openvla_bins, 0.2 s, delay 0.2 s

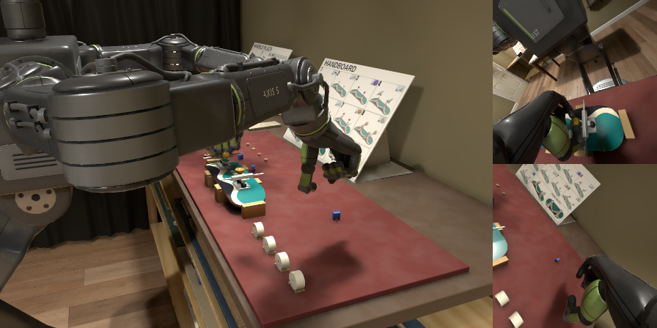R 132 43 699, 0 93 36, 77 -24 60, 22, tips 17 21 107, 17 72 108, 7 43 74, -10 40 66, -22 39 60. L -52 -18 1008, 1 93 36, 73 -26 64, 7, tips 19 -32 106, 18 -62 108, 7 -45 63, -11 -43 56, -22 -41 51. Base. Camera 425, -1 -93 -36

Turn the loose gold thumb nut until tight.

128 128 128 128 128 128 58 128 128 128 128 128 128 128 128 128 128 128 128 128 128 128 128 128 128 128 76 107 32 128 128 128 128 128 128 128 128 128 128 128 128 128 128 128 128 128 128
